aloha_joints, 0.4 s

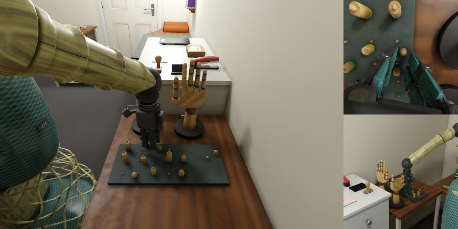R joints 138 26 45 119 -57 -58 83, 613 -60 53, 1 0 -100, 30 96 0, 24. Torso joints 419. Base. Camera 674 -525 506, 2 81 -58, 100 -1 2
[2.403, 0.456, 0.790, 2.075, -1.000, -1.004, 1.452, 0.22, 0.419, 0.000, 0.000, 0.000]

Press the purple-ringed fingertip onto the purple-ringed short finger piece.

[2.390, 0.446, 0.773, 2.081, -1.016, -0.975, 1.461, 0.22, 0.419, 0.000, 0.000, 0.000]
